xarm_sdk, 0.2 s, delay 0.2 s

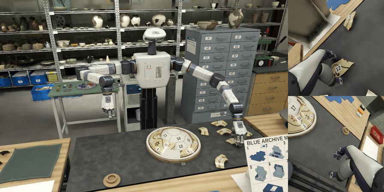R 452 -370 213, -35 -1 -94, 94 0 -35, 49, tips 15 15 124, 24 79 125, 6 79 125, -10 40 66, -22 39 59. L 655 444 19, -11 3 -99, -99 13 11, 63, tips 15 -8 124, 24 -86 125, 7 -85 125, -10 -40 66, -21 -39 60. Base. Camera 1643 -366 849, -90 17 -40, 19 98 -2
right.set_servo_cartesian([451.8, -370.4, 213.1, -159.8, 0.3, 90.2])
right.set_gripper_position(432)
right.move_thumb(15.1, 14.9, 124.3)
right.move_index(23.8, 78.7, 125.3)
right.move_middle(6.0, 78.8, 125.1)
right.move_ring(-9.8, 40.4, 65.8)
right.move_little(-21.6, 39.5, 59.3)
left.set_servo_cartesian([655.3, 443.7, 18.8, 173.7, 0.9, -97.4])
left.set_gripper_position(556)
left.move_thumb(14.6, -7.7, 124.5)
left.move_index(23.8, -85.5, 125.2)
left.move_middle(6.7, -85.2, 125.5)
left.move_ring(-9.8, -39.9, 65.8)
left.move_little(-21.4, -38.6, 59.7)
base.move(0.0, 0.0, 0.0)

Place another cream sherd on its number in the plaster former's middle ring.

right.set_gripper_position(431)
right.move_thumb(15.3, 15.2, 124.3)
right.move_index(23.8, 78.6, 125.2)
right.move_middle(6.0, 78.9, 125.1)
right.move_ring(-9.9, 40.4, 65.2)
right.move_little(-21.7, 39.7, 58.8)
left.set_servo_cartesian([655.4, 443.7, 19.0, 173.7, 0.9, -97.4])
left.set_gripper_position(438)
left.move_thumb(14.6, -14.6, 124.5)
left.move_index(23.8, -77.6, 125.2)
left.move_middle(6.6, -77.9, 125.5)
left.move_little(-21.0, -39.1, 59.4)
base.move(0.0, -0.2, 0.0)
